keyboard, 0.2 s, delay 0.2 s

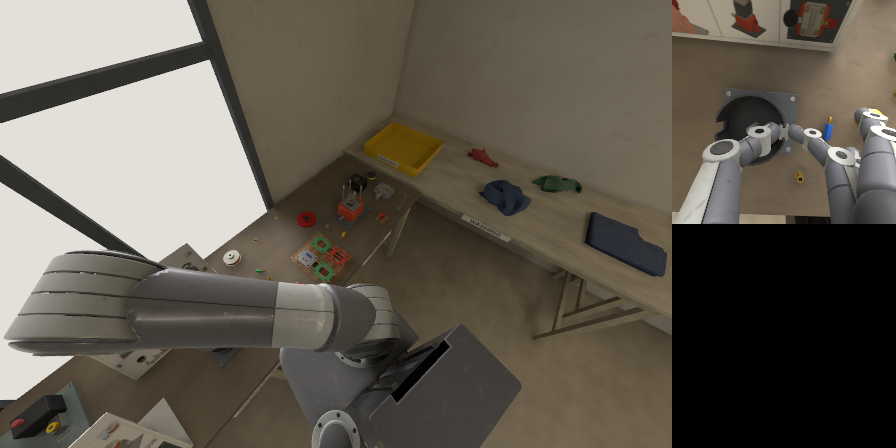R -393 903 190, -21 96 20, 62 -3 78, 8, tips 0 -17 176, 30 100 174, 0 14 178, -30 99 174. Base. Camera 1785, 0 80 60, 100 0 0

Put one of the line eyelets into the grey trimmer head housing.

> z2 thumb 0 -4 1 middle 0 6 2
